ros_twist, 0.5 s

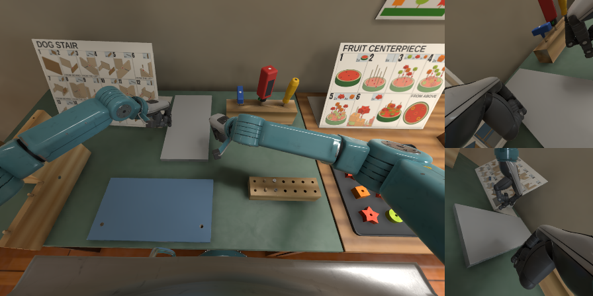R 516 24 868, 16 8 -98, 85 50 18, 0, tips 21 44 80, 18 46 124, 6 43 75. L 573 206 867, 2 -11 -99, -94 35 -6, 0, tips 21 -44 81, 17 -47 124, 6 -44 74. Base. Camera 133 1 1369, 56 1 -83, 2 -100 0

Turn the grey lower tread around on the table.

right_twist: {linear: {x: 0.020, y: 0.032, z: -0.010}, angular: {x: -0.04, y: 0.05, z: 0.11}}
right_gripper: {position: 0.000}
right_thumb: {thumb_x: 0.000, thumb_y: 0.000, thumb_z: 0.000}
right_index: {index_x: 0.000, index_y: 0.000, index_z: 0.000}
right_middle: {middle_x: 0.000, middle_y: 0.000, middle_z: 0.000}
left_twist: {linear: {x: -0.094, y: 0.071, z: -0.009}, angular: {x: -0.07, y: 0.24, z: -0.44}}
left_gripper: {position: 0.000}
left_thumb: {thumb_x: 0.000, thumb_y: 0.000, thumb_z: 0.000}
left_index: {index_x: 0.000, index_y: 0.000, index_z: 0.000}
left_middle: {middle_x: 0.000, middle_y: 0.000, middle_z: 0.000}
cmd_vel: {linear: {x: 0.000, y: 0.000}, angular: {z: 0.000}}
